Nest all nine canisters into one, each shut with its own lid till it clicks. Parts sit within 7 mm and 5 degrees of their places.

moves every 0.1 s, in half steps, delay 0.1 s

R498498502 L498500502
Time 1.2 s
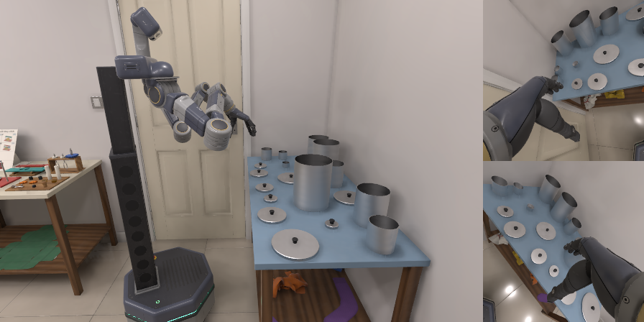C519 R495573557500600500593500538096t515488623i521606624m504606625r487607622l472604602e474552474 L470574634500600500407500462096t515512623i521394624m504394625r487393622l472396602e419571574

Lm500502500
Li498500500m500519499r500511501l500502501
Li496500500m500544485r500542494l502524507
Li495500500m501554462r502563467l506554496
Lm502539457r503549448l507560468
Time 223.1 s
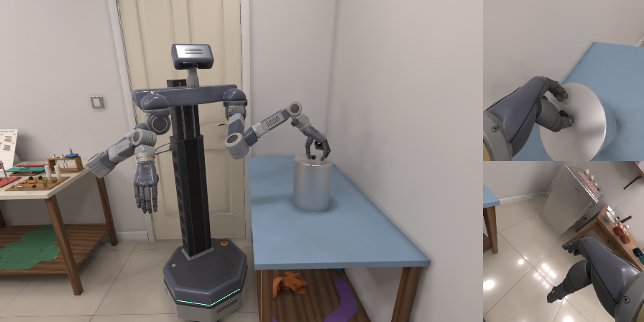C519 R416609457500600500525500403096t515488623i521606624m504606625r487607622l472604602e344591511 L580593525501600500407501537039t515481625i523427625m507426625r490460566l478461560e490578526

L501482503t500509500i500490500m500490500
L500470504t500516500i500483500m500484500
L498460505499500502500e507470490
L488450512e505464489
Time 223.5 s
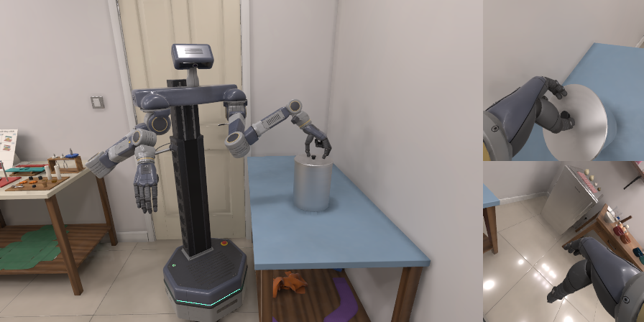C519 R416609457500600500525500403096t515488623i521606624m504606625r487607622l472604602e344591511 L580589526501600500407501537058t515489625i523416626m507416625r490460566l478461560e492576525

L475446522e500468491
L458450536e488476492
L445456543
L448466542
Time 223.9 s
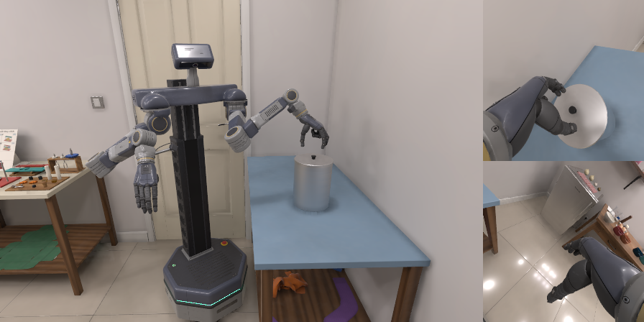C519 R416609457500600500525500403096t515488623i521606624m504606625r487607622l472604602e344591511 L574579530500600500407500537072t515497625i523409625m507410625r490460566l478461560e491569523

L458474536
L471484526
L484490517
L493494510
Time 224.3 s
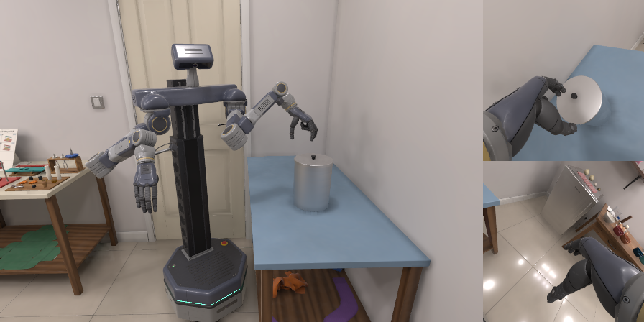C519 R416609457500600500525500403096t515488623i521606624m504606625r487607622l472604602e344591511 L565572537500600500407500537072t515497625i523409625m507410625r490460566l478461560e488567522

hold
hold
hold
hold
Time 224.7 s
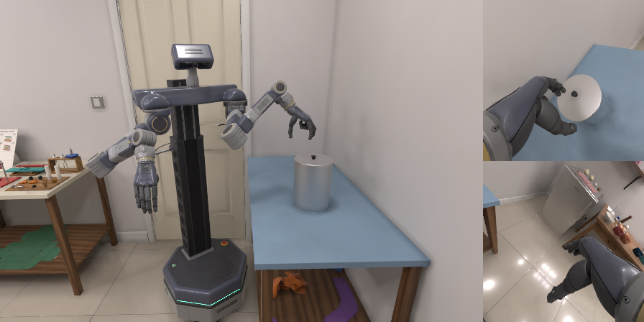C519 R416609457500600500525500403096t515488623i521606624m504606625r487607622l472604602e344591511 L564572538500600500407500537072t515497625i523409625m507410625r490460566l478461560e488566522

hold
hold
hold
hold
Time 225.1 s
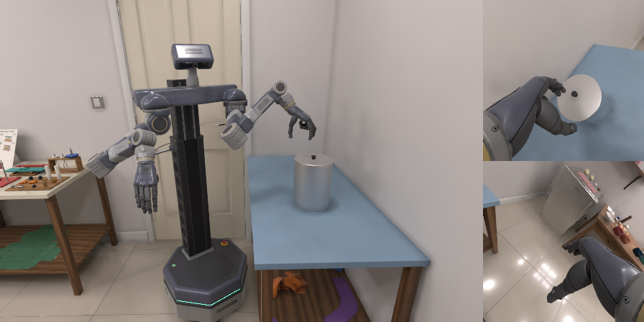C519 R416609457500600500525500403096t515488623i521606624m504606625r487607622l472604602e344591511 L564572538500600500407500537072t515497625i523409625m507410625r490460566l478461560e488566522

hold
hold
hold
hold
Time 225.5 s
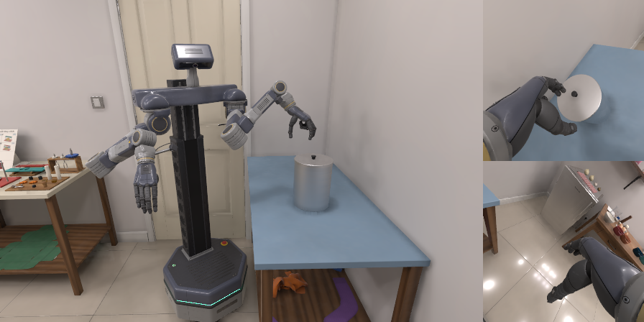C519 R416609457500600500525500403096t515488623i521606624m504606625r487607622l472604602e344591511 L564572538500600500407500537072t515497625i523409625m507410625r490460566l478461560e488566522

done
